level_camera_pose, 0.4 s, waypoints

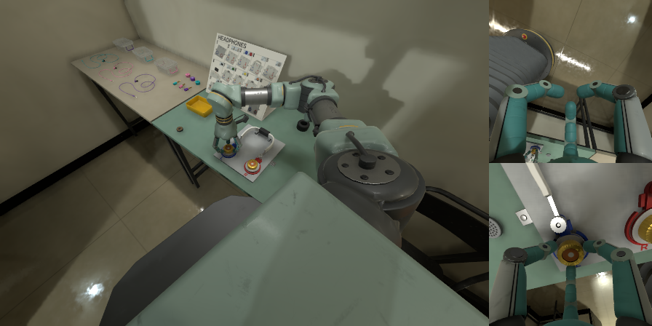R -69 542 454, 0 100 0, 5 0 -100, 46, tips 0 -32 146, 27 15 146, -26 16 146. L -468 384 -97, 0 100 0, -96 0 -28, 22, tips 0 19 133, 17 -10 132, -17 -9 133. Base. Head -41 55. Camera 583, 0 82 57, 100 0 0
R483636363500600500505500400046t500500500i500500500m500500500 L383596226500600500404500472022t500500500i500500500m500500500 B500500500 E500500

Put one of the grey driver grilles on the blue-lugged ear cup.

R483620363500600500505500400051i502502500m497501500 Lt500499500 E501500
